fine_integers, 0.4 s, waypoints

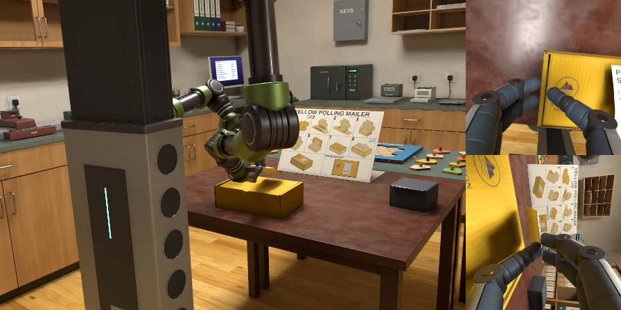R 448 -20 151, 98 -3 -17, 17 0 99, 0, tips 0 -9 145, 12 4 146, -12 4 147. L 520 126 163, 7 0 -100, -3 -100 0, 8, tips 0 13 146, 12 -12 147, -12 -12 147. Base. Camera -783 -707 501, 82 53 -21, 53 -85 -4
44810,-2025,15128,13478,13131,10987,0,0,-906,14511,1151,423,14621,-1151,384,14664,51950,12564,16318,31371,-412,1129,849,0,1335,14562,1152,-1212,14677,-1151,-1236,14654,0,0,0

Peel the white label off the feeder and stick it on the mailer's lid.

43977,-1916,12674,14789,14316,10073,0,0,-131,14150,1151,-121,14364,-1152,-254,14377,51376,4384,14913,31379,-419,1138,830,0,1349,14569,1152,-1251,14632,-1152,-1267,14639,22,9,-1
